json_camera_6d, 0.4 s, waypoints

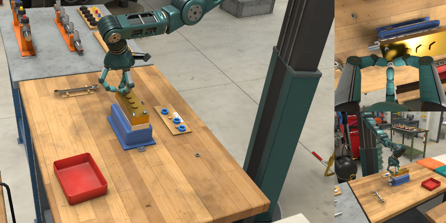R -161 -66 1323, -6 89 46, -28 42 -86, 16, tips 0 -16 136, 15 8 136, -14 8 136. Base. Camera 807, 9 -83 -55
{"arm": {"position": [-0.161, -0.066, 1.323], "rotation": [0.958, 0.182, -0.222, -0.280, 0.423, -0.862], "gripper": 0.016, "thumb": [0.000, -0.016, 0.136], "index": [0.015, 0.008, 0.136], "middle": [-0.014, 0.008, 0.136]}, "base": [0.000, 0.000, 0.000]}

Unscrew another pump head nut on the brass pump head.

{"arm": {"position": [-0.161, -0.066, 1.323], "rotation": [0.961, 0.176, -0.212, -0.269, 0.425, -0.864], "gripper": 0.011, "thumb": [0.000, -0.012, 0.136], "index": [0.012, 0.007, 0.136], "middle": [-0.011, 0.007, 0.136]}, "base": [0.000, 0.000, 0.000]}
